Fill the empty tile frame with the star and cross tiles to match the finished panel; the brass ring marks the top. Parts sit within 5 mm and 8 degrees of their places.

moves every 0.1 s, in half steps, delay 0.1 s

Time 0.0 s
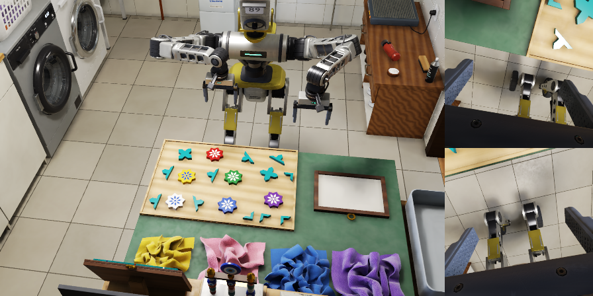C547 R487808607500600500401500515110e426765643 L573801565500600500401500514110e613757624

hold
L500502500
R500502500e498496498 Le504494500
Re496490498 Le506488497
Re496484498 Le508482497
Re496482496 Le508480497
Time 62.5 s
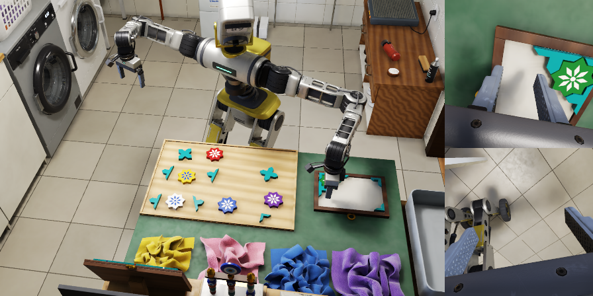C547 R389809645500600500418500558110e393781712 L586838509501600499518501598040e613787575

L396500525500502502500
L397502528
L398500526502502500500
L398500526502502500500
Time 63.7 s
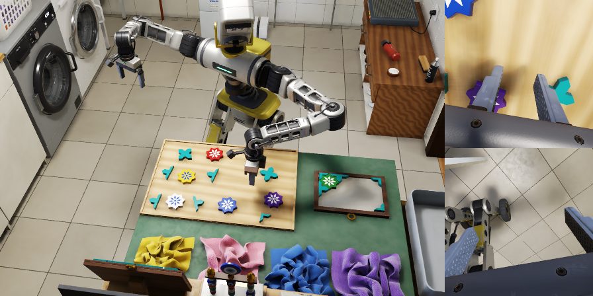C547 R389809645500600500418500558110e393781712 L514838527500600499523501597040e584772542

L398500526500502502500e403480464
L398500526e400482472
L398500526500502502500e397488479
L398500526e395492487
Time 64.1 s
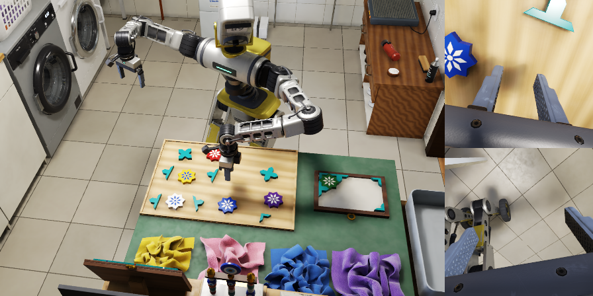C547 R389809645500600500418500558110e393781712 L491838533500600499524501597040e562768533

L398498526500502500500
L400498526500504500500
L400500526
L398500526500502502500
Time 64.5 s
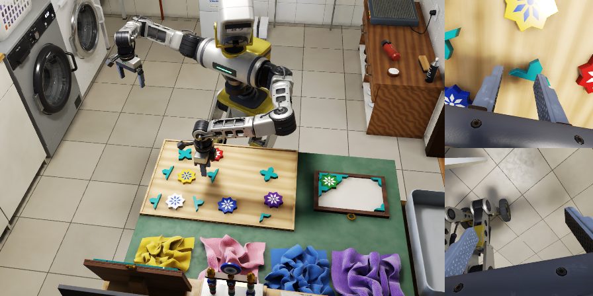C547 R389809645500600500418500558110e393781712 L469838539501600500526500596040e538767532

L398502526e404506524
L400506526500502502500e403508532
L402510524e406514538
L414514521500502500500
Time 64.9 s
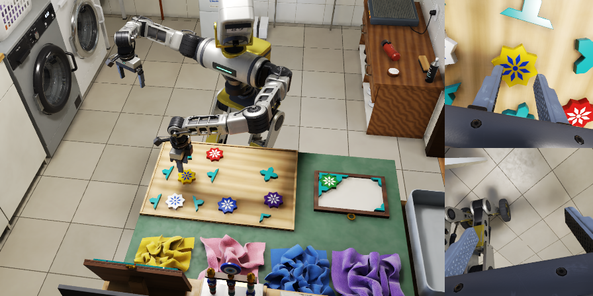C547 R389809645500600500418500558110e393781712 L446838544500600500527500596040e516769537

L430514516
L453512510500502502500
L471508506
L488504501
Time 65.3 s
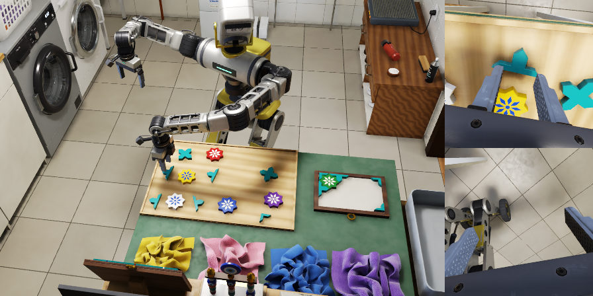C547 R389809645500600500418500558110e393781712 L430841549500600500529500596040e501774545

hold
hold
hold
L500500500
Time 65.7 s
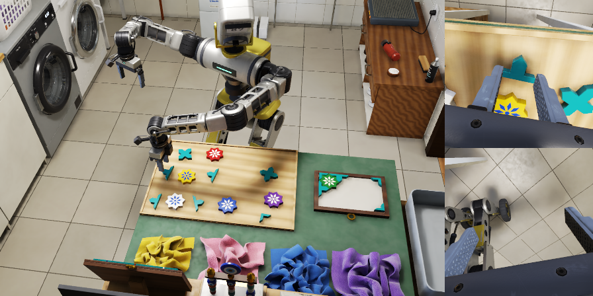C547 R389809645500600500418500558110e393781712 L429842549500600500529500596040e500775546

L500510500498502500500
L500528500
L500538502500502500500
L500536500
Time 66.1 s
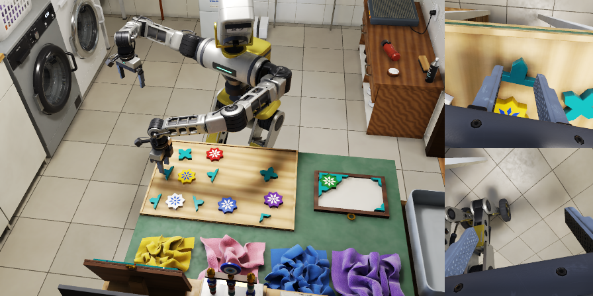C547 R389809645500600500418500558110e393781712 L429846549500600499530501595040e499776546

L500528500
L500518500
L500510500
hold
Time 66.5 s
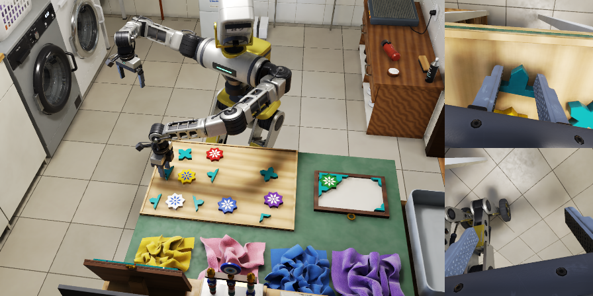C547 R389809645500600500418500558110e393781712 L429851549500600500530500595040e499780547

hold
L500498500500500500460
hold
hold
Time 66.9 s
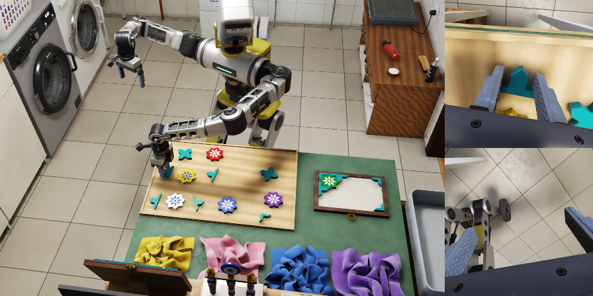C547 R389809645500600500418500558110e393781712 L428851549500600500530501595023e499780547

hold
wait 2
L500484500e496484502
L502470500
L510464499
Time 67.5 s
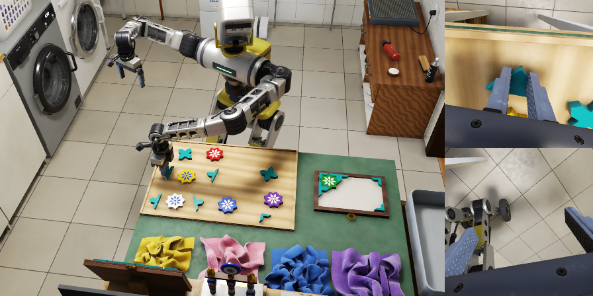C547 R389809645500600500418500558110e393781712 L428850549500600499530501595021e499778547

L524464496
L547468492
L567474490500498500500
L585478487
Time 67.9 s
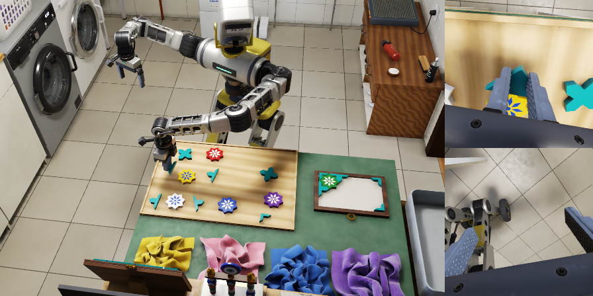C547 R389809645500600500418500558110e393781712 L434842548500600499530501595021e505773543

L598480484502498498500e589472463
L602486482502496498500
L604496483
L606500483500498498500
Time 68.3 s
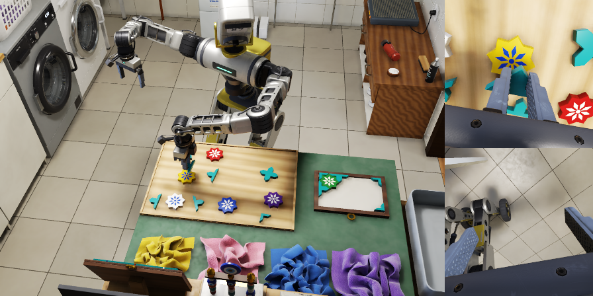C547 R389809645500600500418500558110e393781712 L455838545499600500528500596021e525768534

L606500483500498498500e599494490
L604500483e600492498
L604500483500498498500
L604500483
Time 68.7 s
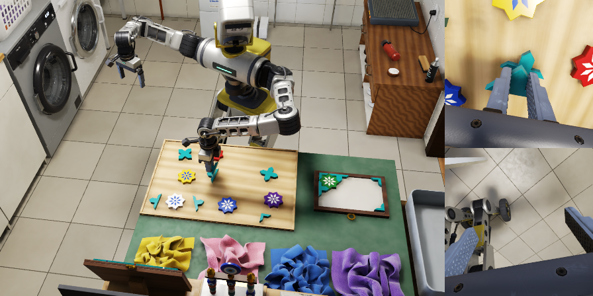C547 R389809645500600500418500558110e393781712 L475838541500600500527500596021e548767532

L604500483500498500500
L604502483
L604502483500498498500
L604500483500496498500
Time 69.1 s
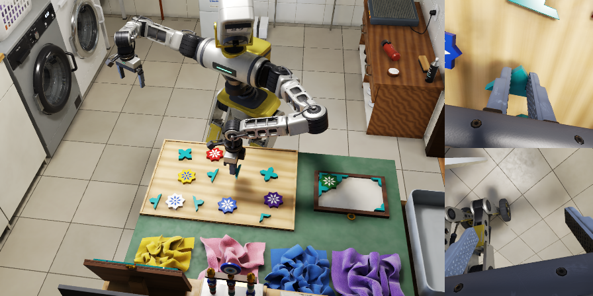C547 R389809645500600500418500558110e393781712 L501838537499600500525501597021e573770537

L602498482
L602500482
L604500483500498498500
L604500483500496498500
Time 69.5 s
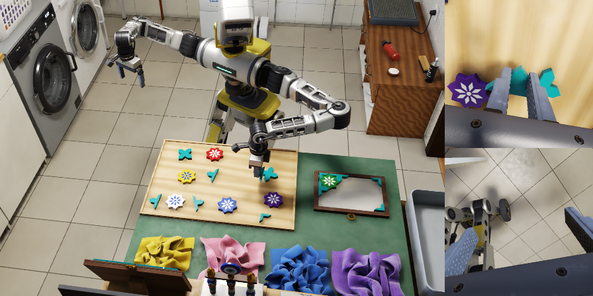C547 R389809645500600500418500558110e393781712 L521838534499600500524500597021e594776549

L604500483
L604500483500498500500e555540583
L604500483500498500500e545542580
L602500482500498498500e534534571
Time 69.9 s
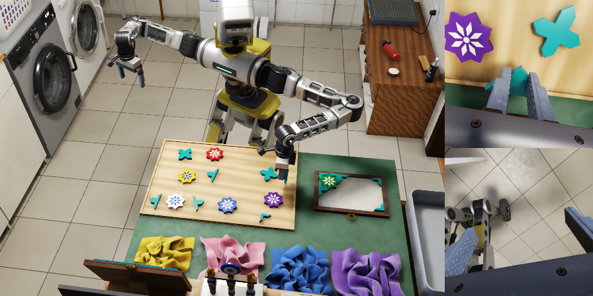C547 R389809645500600500418500558110e393781712 L547838529499600500522500598021e609785567

L604500483500496498500e525528564
L604500483e517524556
L602500482e514518549
L602500482500498498500e511512541
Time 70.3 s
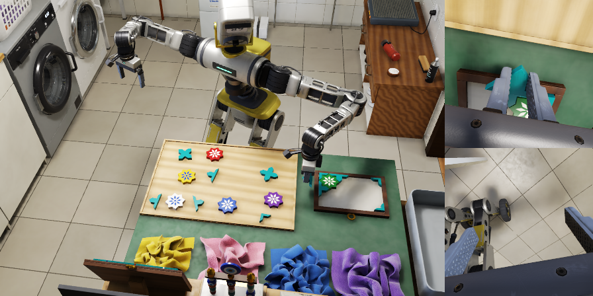C547 R389809645500600500418500558110e393781712 L570838526499600500520500598021e615792582

L604500483e507508533
L604500483500498498500e504506522
L604500481498498498500e503502514
L602500482498498500500e503496510
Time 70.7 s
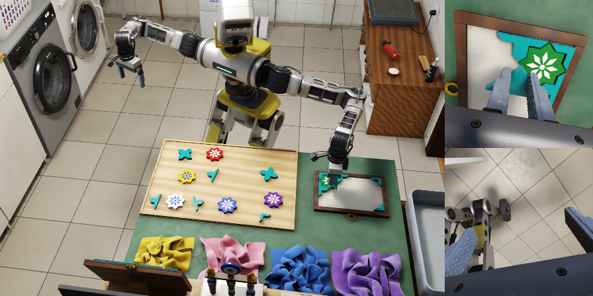C547 R389809645500600500418500558110e393781712 L593838522500600500518500598021e617794589

L602500482e502494502
L604508481500498498500e499496492
L600518480500496498500e497494486
L586524483e496496482
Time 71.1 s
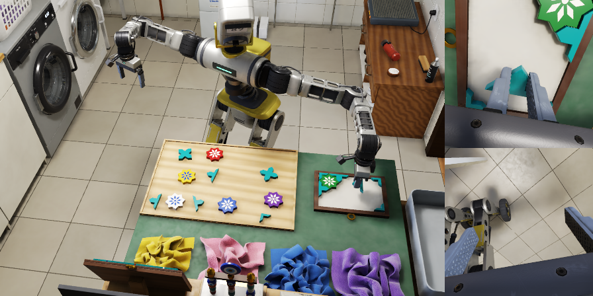C547 R389809645500600500418500558110e393781712 L617839518499600500517500599021e617793590

L571526488498498498500
L549520490
L529514492
L510506495
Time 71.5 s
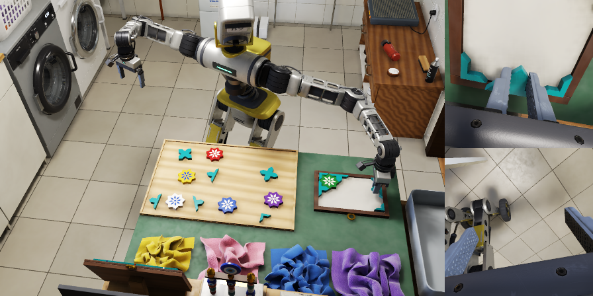C547 R389809645500600500418500558110e393781712 L633844516499600500515500599021e616792586

L502502498
hold
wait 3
L498500498
L498500496
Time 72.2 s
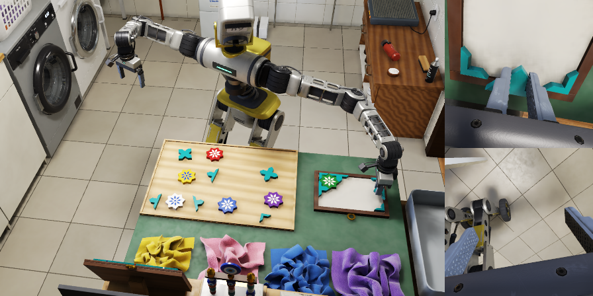C547 R389809645500600500418500558110e393781712 L634845515500600500515500599021e616792585

hold
hold
hold
L502502504
L501506506
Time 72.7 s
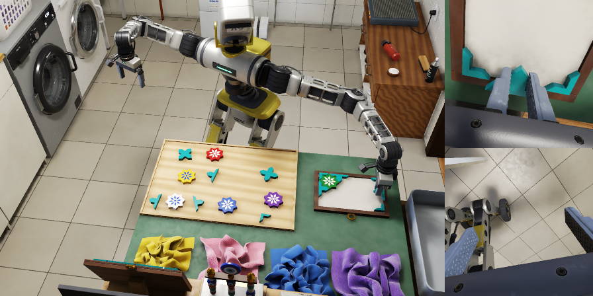C547 R389809645500600500418500558110e393781712 L634845515500600500515500599021e616792585

L502510504
L500514502
L500518500
L500520500
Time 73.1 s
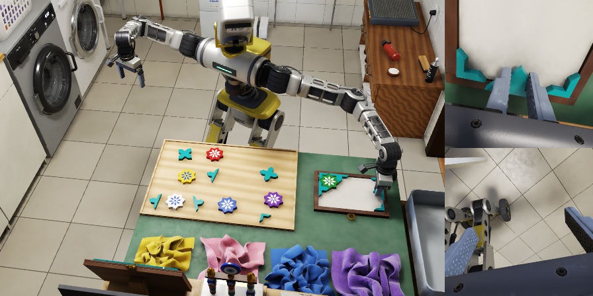C547 R389809645500600500418500558110e393781712 L634848516500600500515500599021e616792586

L500516500
L500510500500498500510
L500504500500498500509
hold
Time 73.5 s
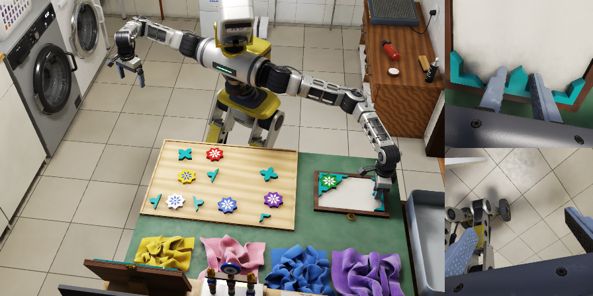C547 R389809645500600500418500558110e393781712 L634851516500600500514500599031e616793586

hold
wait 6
L502484500
L500468502
L488462503500502500500
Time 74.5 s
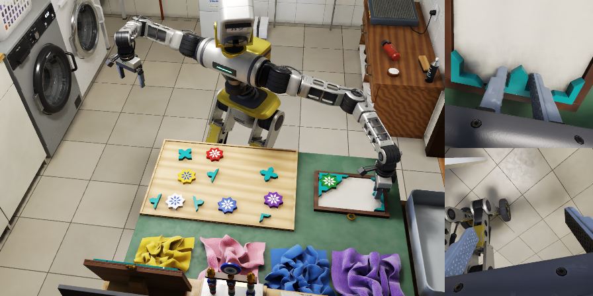C547 R389809645500600500418500558110e393781712 L634849516500600500514500599030e616793586

L474466504500502500540
L453470506500502500540
L433474510502502500535e503508516
L412478515502502500500e502510518
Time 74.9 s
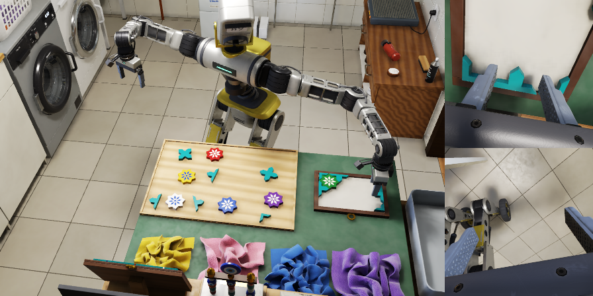C547 R389809645500600500418500558110e393781712 L628842517500600499515501599068e617792588

L398482516500502500500e501508510
L392490515500502502500e500508506
L392498515500504502500e498506498
L392502517e499498492
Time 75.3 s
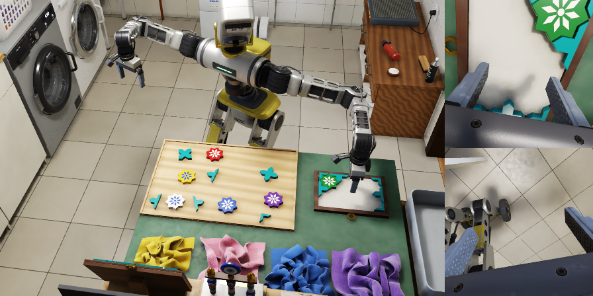C547 R389809645500600500418500558110e393781712 L607838520501600499517501599074e617794591

L390502517502502502500e496498480
L390500515502502502500
L390500515500504502500
L392502517
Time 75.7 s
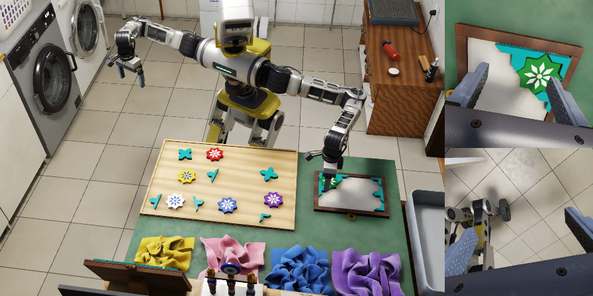C547 R389809645500600500418500558110e393781712 L583838523500600500519500598074e616793587

L392500515502502500500e485484445
L392500515502504500500
L392500515
L392500517500502502500
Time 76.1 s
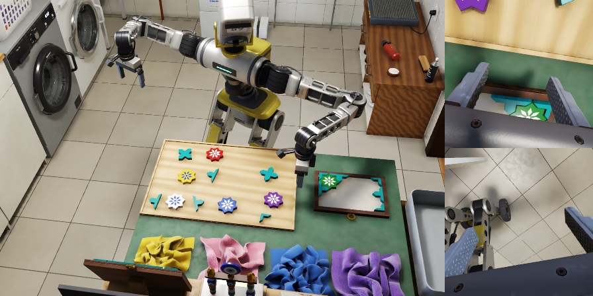C547 R389809645500600500418500558110e393781712 L559838527501600500522500598074e613789575

L392500515500502502500
L392500515500502502500
L394500515500502502500
L392500517500504502500
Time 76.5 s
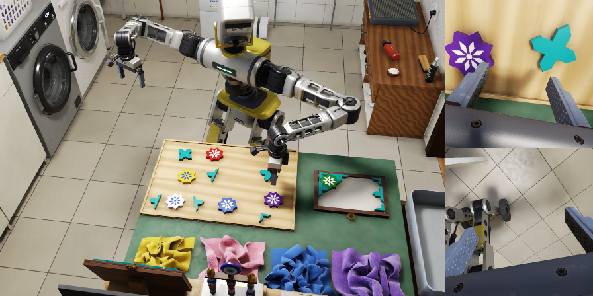C547 R389809645500600500418500558110e393781712 L535838531501600500523500597074e602780557

L392498515e408460428
L392498515500502502500e403458438
L392498515500502502500
L394500515500502500500
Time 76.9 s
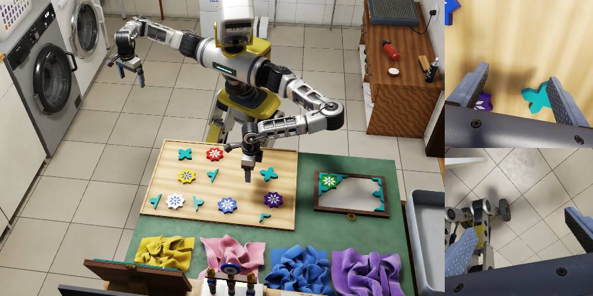C547 R389809645500600500418500558110e393781712 L511838534500600499525500597074e582771541

L392500515500504500500
L392500515
L392500515500502502500e391488485
L394500517500504502500e394492493
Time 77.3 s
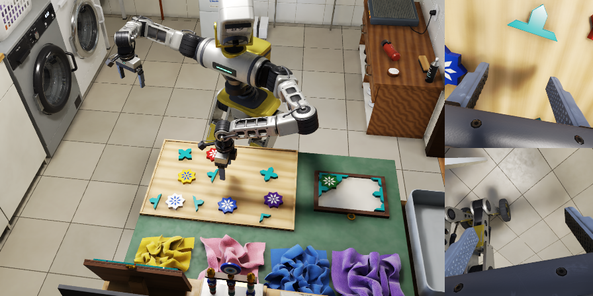C547 R389809645500600500418500558110e393781712 L488838538501600500527500596074e557767533

L394500515e396498501
L392506515500502502500e393504509
L394510515500502502500
L410512515500504500500
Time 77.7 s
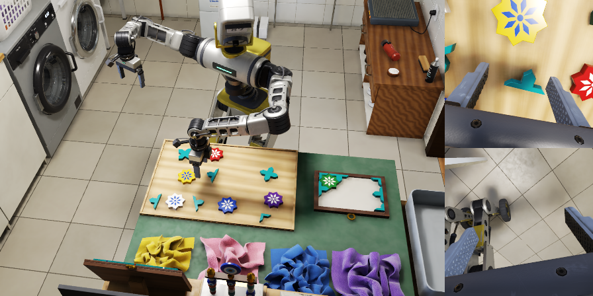C547 R389809645500600500418500558110e393781712 L467838541500600500529500596074e533767533

L429514510
L451512506500502502500
L470508503
L486504501
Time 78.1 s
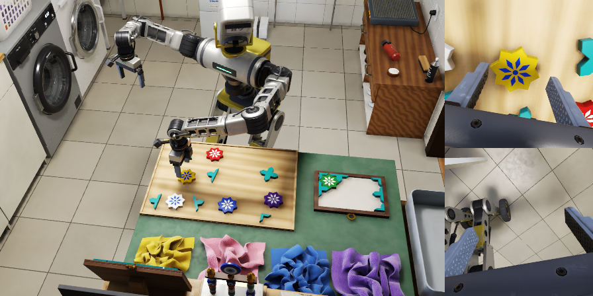C547 R389809645500600500418500558110e393781712 L447841544500600500531500595074e517770537

hold
hold
hold
hold
L500518500500502500500
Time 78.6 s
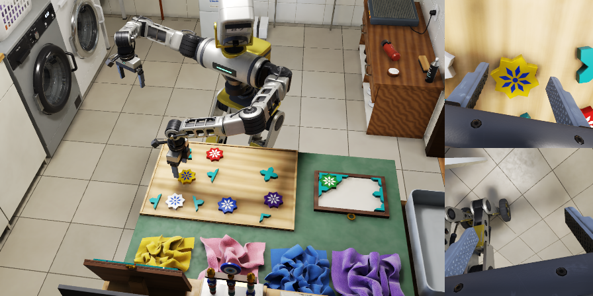C547 R389809645500600500418500558110e393781712 L445842544500600500531500595074e516771537

L500536500
L500540500
L500532500e494510501
L500522500
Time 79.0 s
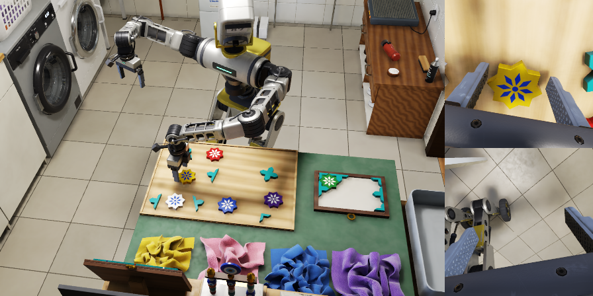C547 R389809645500600500418500558110e393781712 L445849544500600500532500595074e515774537

L500512500
L502506500
L500502500
hold
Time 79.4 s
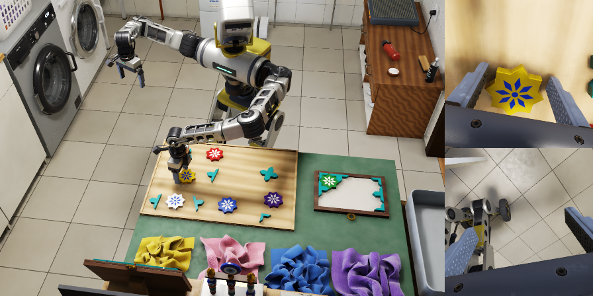C547 R389809645500600500418500558110e393781712 L446851544500600500532500595074e514775537

L500500500500500500460
hold
hold
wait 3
L500484500
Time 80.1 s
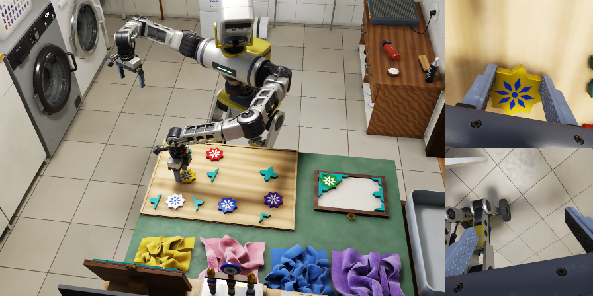C547 R389809645500600500418500558110e393781712 L446851544500600500532500595054e514775537

L502468500
L510462499
L522464496
L545468490500498500500
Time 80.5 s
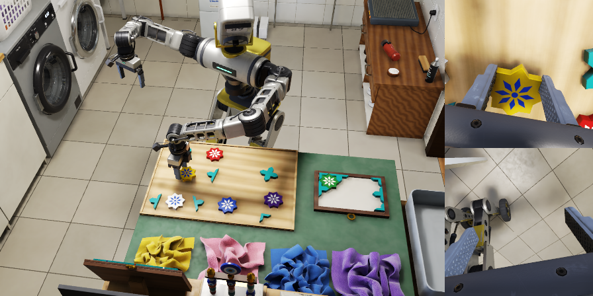C547 R389809645500600500418500558110e393781712 L446846544500600500532500595054e516773537

L565474487
L584476485500498500500e580476483
L596480484500496498500e594476486
L602488482e599488490
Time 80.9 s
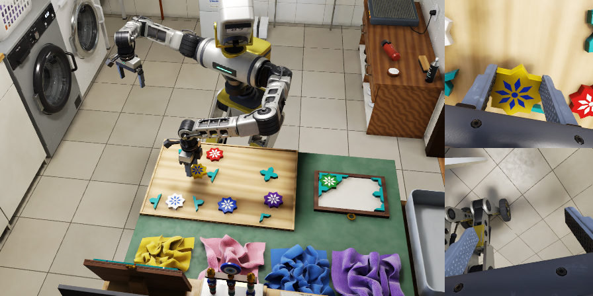C547 R389809645500600500418500558110e393781712 L460840541499600499531501595054e530768533

L604496483500498498500e603496497
L602500482500498498500e602504503
L602500484500496500500e605508511
L602500484e603506521
